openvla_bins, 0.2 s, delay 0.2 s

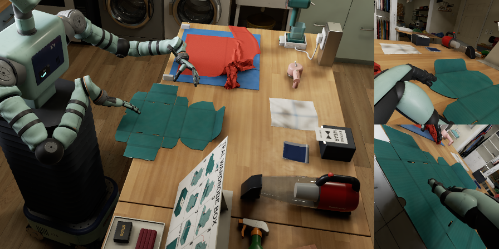R -281 -35 1560, 5 73 68, 99 -14 7, 34, tips 60 74 70, 22 117 86, 3 124 91. L -9 -194 1709, -28 93 -25, -93 -20 30, 81, tips 13 10 103, 18 -89 104, 3 -90 105. Base. Camera 1966, 2 -74 -67

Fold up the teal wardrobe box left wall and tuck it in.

123 130 135 128 129 126 80 127 128 128 128 129 127 128 128 128 134 129 129 128 128 129 253 128 128 128 128 128 128 128 128 128 128 128 128
